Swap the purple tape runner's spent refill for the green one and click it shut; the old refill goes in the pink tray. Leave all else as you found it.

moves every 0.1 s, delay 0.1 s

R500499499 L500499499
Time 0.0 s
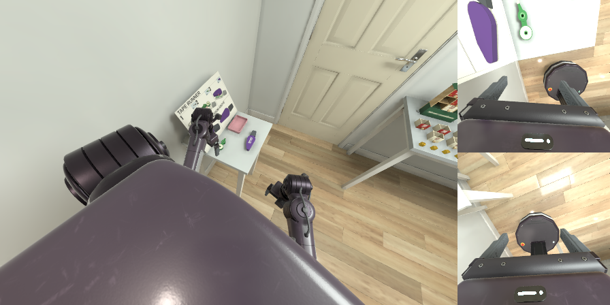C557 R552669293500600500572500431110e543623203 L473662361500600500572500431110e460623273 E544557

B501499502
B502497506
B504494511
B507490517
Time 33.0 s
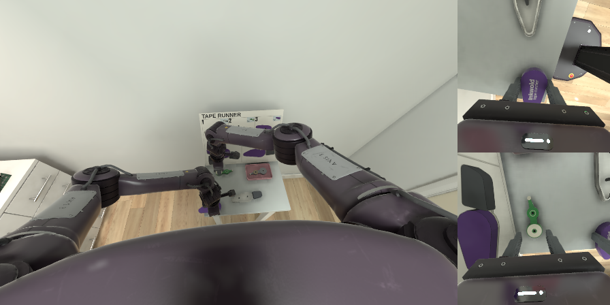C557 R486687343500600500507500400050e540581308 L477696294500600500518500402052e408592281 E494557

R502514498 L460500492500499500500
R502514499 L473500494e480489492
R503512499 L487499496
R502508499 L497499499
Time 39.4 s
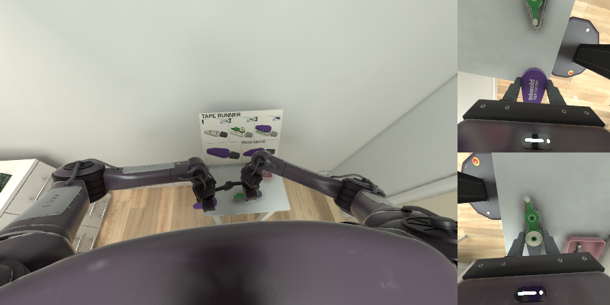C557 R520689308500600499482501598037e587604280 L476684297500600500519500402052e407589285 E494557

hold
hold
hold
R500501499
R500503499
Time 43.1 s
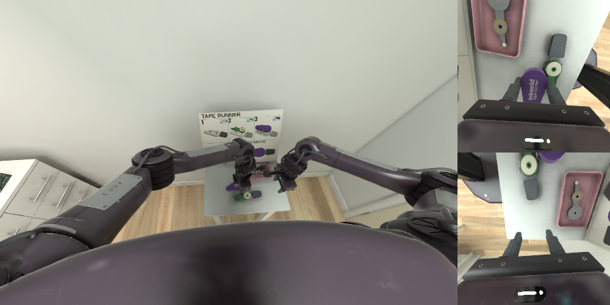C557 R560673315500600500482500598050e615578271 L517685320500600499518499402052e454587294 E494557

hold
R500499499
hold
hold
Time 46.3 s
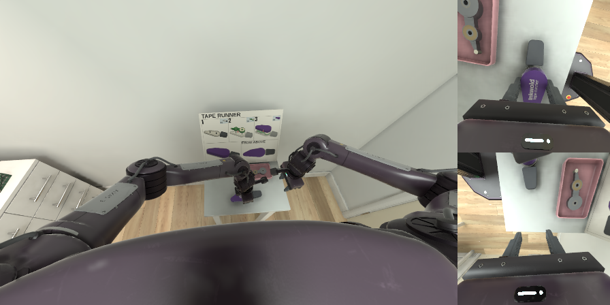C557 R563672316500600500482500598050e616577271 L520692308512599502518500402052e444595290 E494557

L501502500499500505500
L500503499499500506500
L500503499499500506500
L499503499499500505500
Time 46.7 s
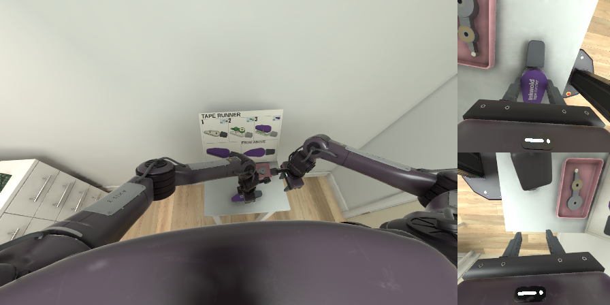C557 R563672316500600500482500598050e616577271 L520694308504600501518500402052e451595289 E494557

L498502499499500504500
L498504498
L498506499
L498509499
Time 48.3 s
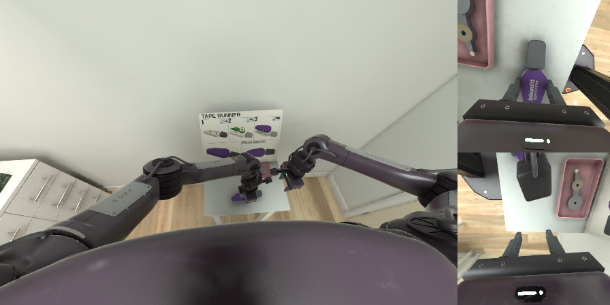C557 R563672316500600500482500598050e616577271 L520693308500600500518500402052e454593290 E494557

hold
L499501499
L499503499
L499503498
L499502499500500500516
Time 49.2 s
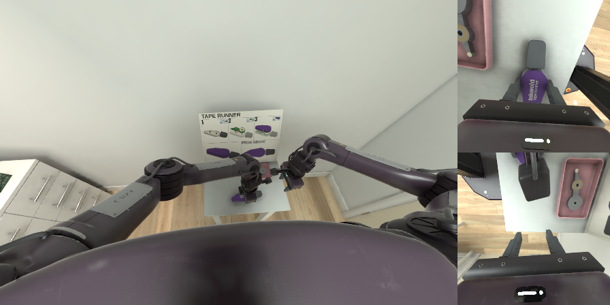C557 R563672316500600500482500598050e616577271 L520695308500600499517499402060e455594289 E494557

hold
L499498499
L499491499
L498483499
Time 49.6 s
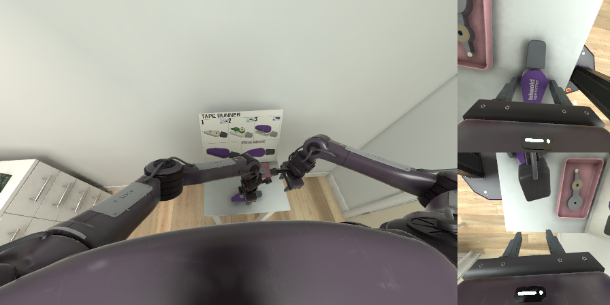C557 R563672316500600500482500598050e616577271 L520694308500600499518499402068e454593290 E494557

L495475497
L491468494500500500522
L483463492
L479463490e475482514
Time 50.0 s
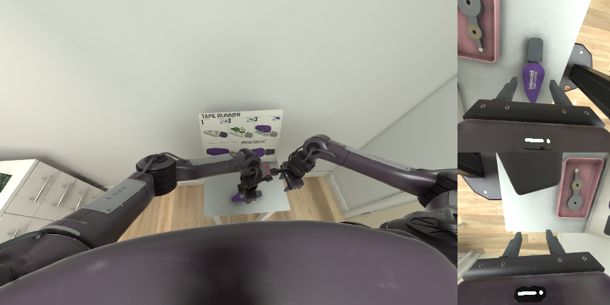C557 R563672315500600500482500598050e616577271 L517682307500600500518500402068e446591293 E494557

L481471491e482476516
L486481493e489479512
L493490496e496489506
Le500496502
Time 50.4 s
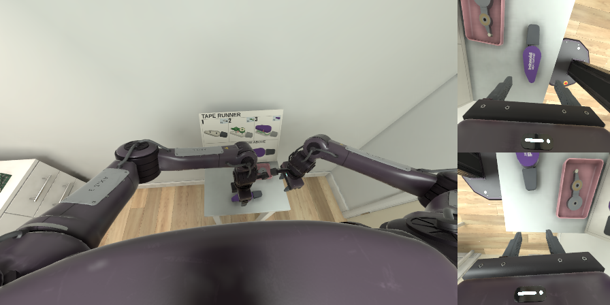C557 R563672316500600500482500598050e616577271 L511671304500600500517500402090e440582298 E494557

hold
hold
hold
hold
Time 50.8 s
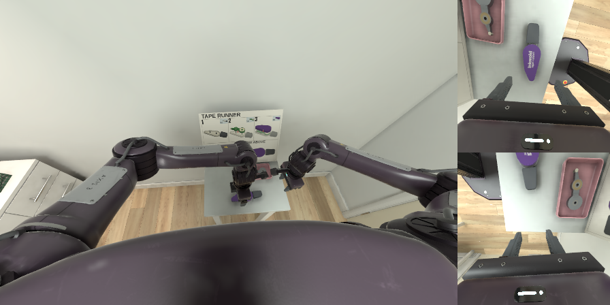C557 R563672316500600500482500598050e616577271 L511671304500600500518500402090e440582298 E494557

hold
hold
hold
hold
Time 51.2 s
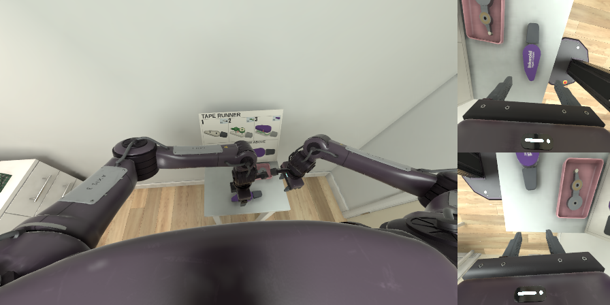C557 R563672316500600500482500598050e616577271 L511671304500600500518500402090e440582298 E494557

hold
hold
hold
hold
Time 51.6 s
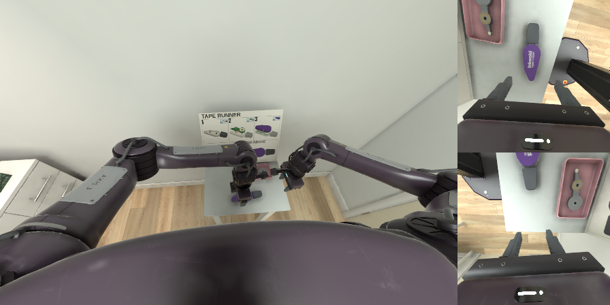C557 R563672316500600500482500598050e616577271 L511671304500600500518500402090e440582298 E494557

done
